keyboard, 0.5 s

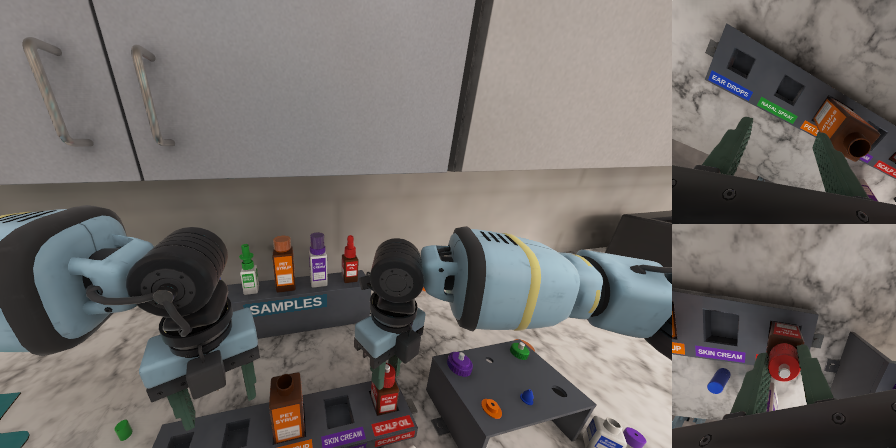R 87 377 278, 0 100 0, 83 0 56, 29. L -156 330 203, 0 100 1, 88 0 47, 64. Base. Camera 472, 0 34 94, 100 0 0

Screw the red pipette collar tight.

R> d1 e52 x5
